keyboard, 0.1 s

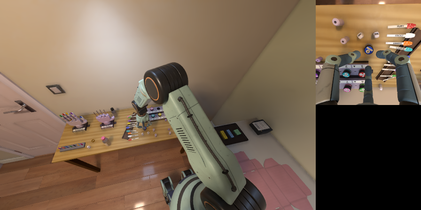R -107 739 411, 0 100 1, -95 0 33, 42, tips 0 -29 146, 25 14 146, -25 14 147. Base. Camera 1506, 0 77 63, 100 0 0

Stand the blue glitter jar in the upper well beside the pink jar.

-
